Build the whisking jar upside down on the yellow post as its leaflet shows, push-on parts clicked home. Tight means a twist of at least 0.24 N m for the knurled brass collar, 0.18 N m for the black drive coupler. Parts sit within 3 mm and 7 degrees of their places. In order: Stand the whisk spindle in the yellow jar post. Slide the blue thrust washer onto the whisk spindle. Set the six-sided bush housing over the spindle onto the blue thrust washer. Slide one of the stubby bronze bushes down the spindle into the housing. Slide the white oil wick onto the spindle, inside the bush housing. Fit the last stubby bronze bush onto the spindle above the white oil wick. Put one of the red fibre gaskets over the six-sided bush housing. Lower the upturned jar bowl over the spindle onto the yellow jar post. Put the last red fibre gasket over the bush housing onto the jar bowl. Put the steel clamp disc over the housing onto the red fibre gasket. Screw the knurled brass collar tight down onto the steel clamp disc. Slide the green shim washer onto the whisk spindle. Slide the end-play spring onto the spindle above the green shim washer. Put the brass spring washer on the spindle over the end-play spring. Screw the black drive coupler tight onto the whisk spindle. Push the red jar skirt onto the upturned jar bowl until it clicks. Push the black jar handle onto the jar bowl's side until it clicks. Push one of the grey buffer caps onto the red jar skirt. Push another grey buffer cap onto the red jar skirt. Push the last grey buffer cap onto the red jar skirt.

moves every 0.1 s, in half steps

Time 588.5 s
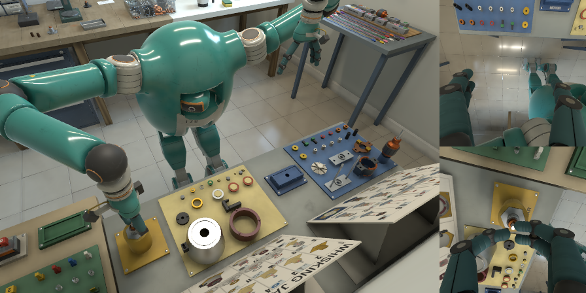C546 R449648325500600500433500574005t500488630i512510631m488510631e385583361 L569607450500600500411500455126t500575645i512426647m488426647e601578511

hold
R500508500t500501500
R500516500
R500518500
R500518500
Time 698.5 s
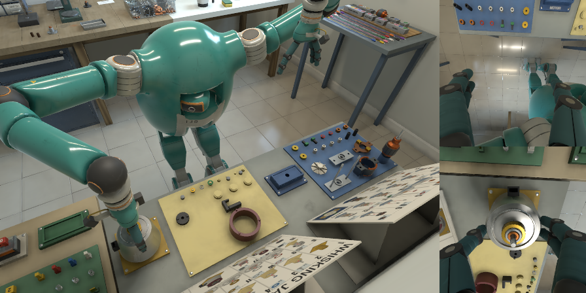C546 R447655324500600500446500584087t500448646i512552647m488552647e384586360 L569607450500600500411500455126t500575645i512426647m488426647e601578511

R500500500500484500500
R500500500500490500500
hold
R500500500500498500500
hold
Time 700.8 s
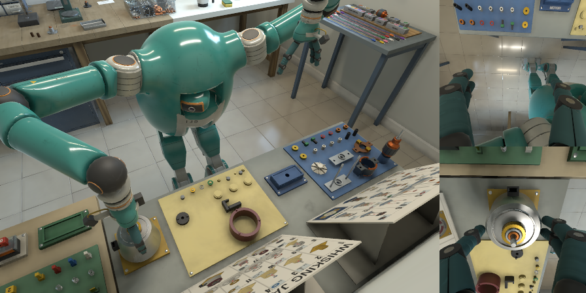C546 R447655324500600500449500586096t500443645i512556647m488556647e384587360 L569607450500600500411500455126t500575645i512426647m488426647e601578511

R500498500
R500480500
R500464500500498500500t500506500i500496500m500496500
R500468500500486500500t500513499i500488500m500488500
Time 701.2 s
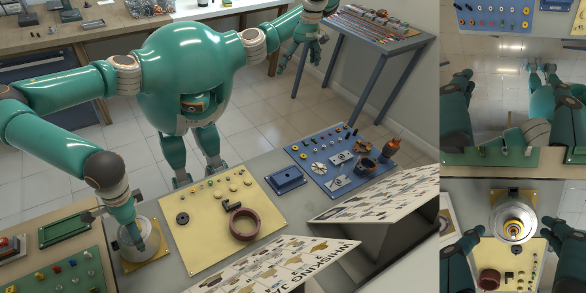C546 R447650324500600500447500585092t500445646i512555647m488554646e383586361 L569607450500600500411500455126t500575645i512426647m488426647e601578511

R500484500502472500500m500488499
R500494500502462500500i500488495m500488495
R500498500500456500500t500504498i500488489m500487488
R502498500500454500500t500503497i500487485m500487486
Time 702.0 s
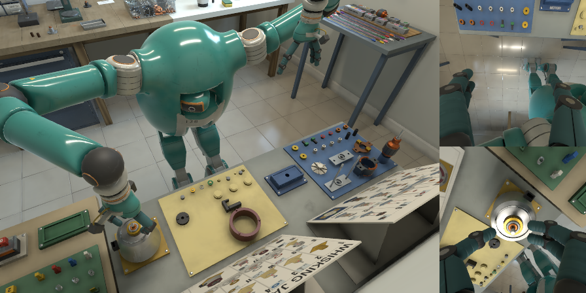C546 R447649324500600500409500541047t500465634i512530631m488530631e384585361 L569607450500600500411500455126t500575645i512426647m488426647e601578511

R500500500500458500500t500506497i500499500m500499500
R500500500500474500500t500497505i500497499m500497499
Rt500493505i500499500m500499500
Rt500500498
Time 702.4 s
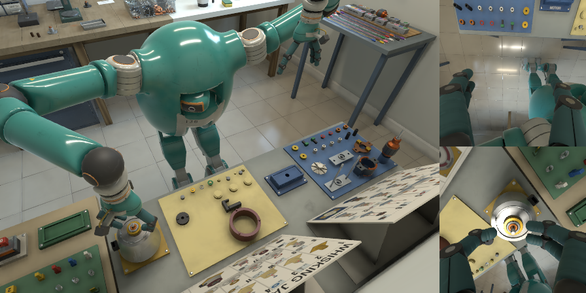C546 R447648324500600500402500522043t500467634i512527630m488527630e384585361 L569607450500600500411500455126t500575645i512426647m488426647e601578511

hold
Rt500505496
hold
R500502500t500502499
R500512502
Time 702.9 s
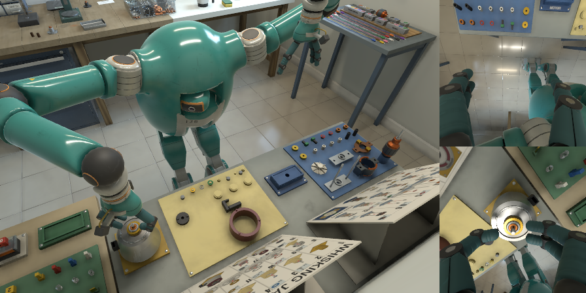C546 R447649324500600500402500522040t500471630i512527630m488527630e384585361 L569607450500600500411500455126t500575645i512426647m488426647e601578511

R500524502t500501500
R500526502
R502520500
R500512500
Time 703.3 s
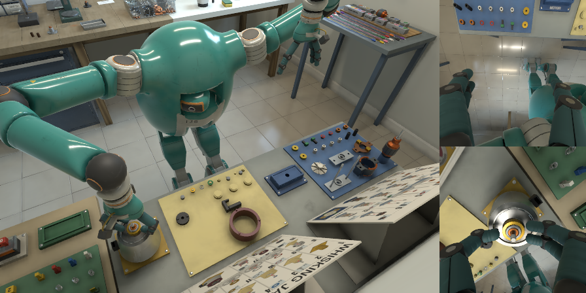C546 R447653324500600500402500522038t500472629i512527630m488527630e384587360 L569607450500600500411500455126t500575645i512426647m488426647e601578511

hold
hold
Rt500504500i500496500m500496500
Rt500505500i500495500m500495500
Rm500495500
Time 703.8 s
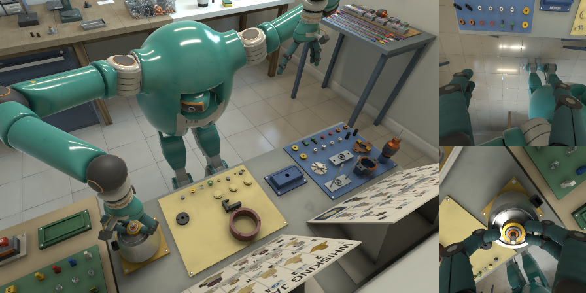C546 R447654324500600500402500522033t500474630i512525630m488525630e384587360 L569607450500600500411500455126t500575645i512426647m488426647e601578511

Rt500503500i500495500m500495500
Rt500497500i500495500m500499500
Rt500501498i500498499m500498499
Rt500508496i500494497m500493497
R502500500t500515493i500490495m500488495
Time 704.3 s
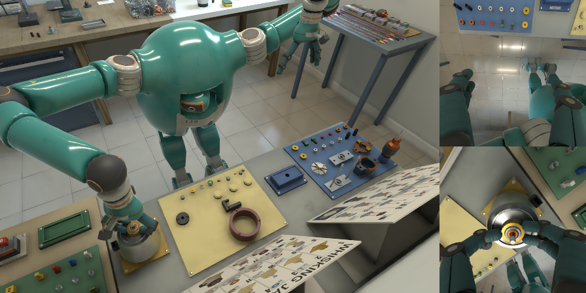C546 R447654324500600500402500522028t500476629i512521630m488522630e384587360 L569607450500600500411500455126t500575645i512426647m488426647e600578511

Rt500515492i500489494m500488494
Rt500516493i500486494m500485494
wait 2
R500502500500512500500t500515492m500485493
R500504500500522500500
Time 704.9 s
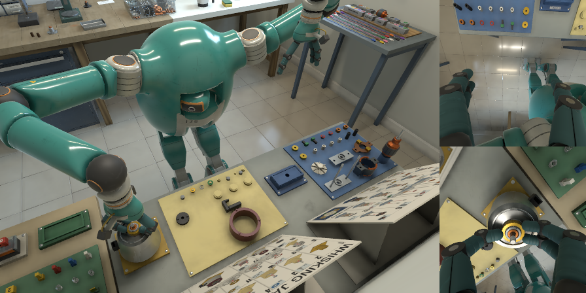C546 R447654324500600500404500528027t500477629i512521631m488522631e384587360 L569607450500600500411500455126t500575645i512426647m488426647e601578511

R500504500500528500500
R502504500500530500500
R502504500500530500500
R500504500500528500500
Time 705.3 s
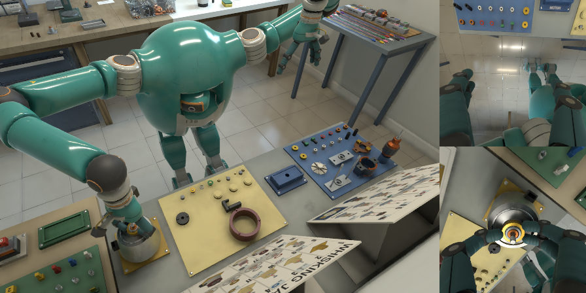C546 R447654324500600500412500547028t500477629i512521631m488522631e384587360 L569607450500600500411500455126t500575645i512426647m488426647e600578511

R500504500500528500500
R500504500500528500500
R502504500500522500500
R502504500500514500500
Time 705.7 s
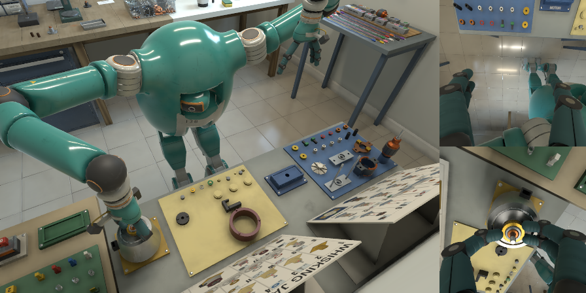C546 R447654324500600500421500561028t500477629i512521631m488522631e384587360 L569607450500600500411500455126t500575645i512426647m488426647e601578511

R502504500500512500500
R500504500500512500500
R500504500500510500500
R502504500500510500500
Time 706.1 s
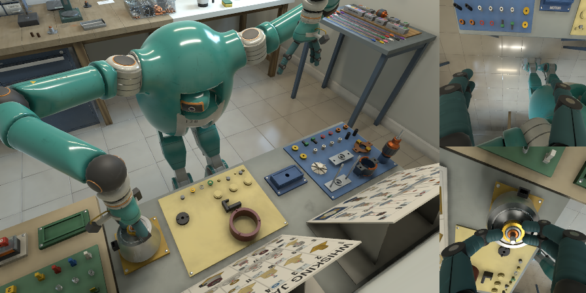C546 R447654324500600500425500566028t500477629i512521631m488522631e384587360 L569607450500600500411500455126t500575645i512426647m488426647e601578511

R502504500500510500500
R502504500500512500500
R502504500500512500500
R500504500500510500500
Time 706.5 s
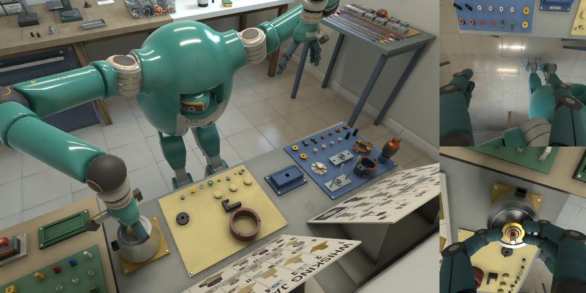C546 R447654324500600500430500571028t500477629i512521631m488522631e384587360 L569607450500600500411500455126t500575645i512426647m488426647e601578511

R500504500500510500500
R502504500500510500500
R502504500500510500500
R502504500500512500500
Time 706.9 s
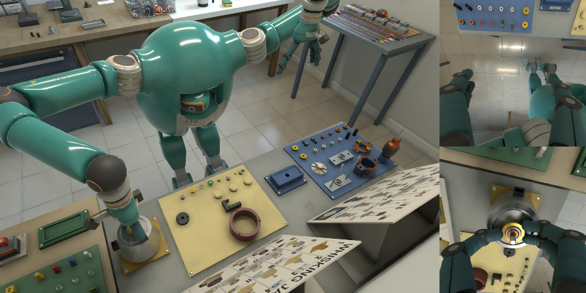C546 R447654324500600500434500575027t500477629i512521631m488522631e384587360 L569607450500600500411500455126t500575645i512426647m488426647e601578511

R502504500500512500500
R502504500500512500500
R500504500500510500500
R500504500500510500500
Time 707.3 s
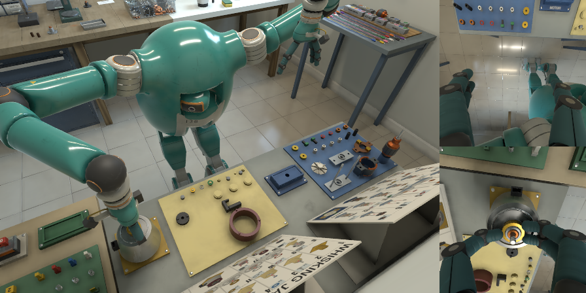C546 R447654324500600500440500580027t500477629i512521631m488522631e384587360 L569607450500600500411500455126t500575645i512426647m488426647e601578511

R502504500500512500500e502496500
R502504500500512500500
R502504500500512500500
R502504500500510500500
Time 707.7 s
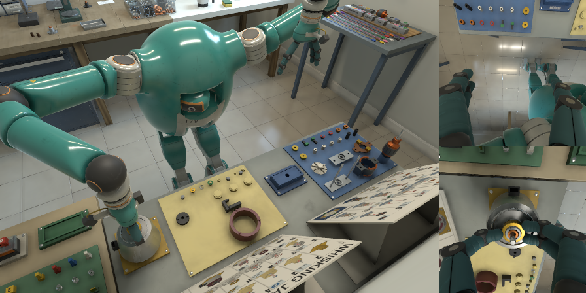C546 R447654324500600500446500584027t500477629i512521631m488522631e384586360 L569607450500600500411500455126t500575645i512426647m488426647e600578511

R502504500500510500500
R502504500500512500500
R502504500500512500500
R502504500500512500500
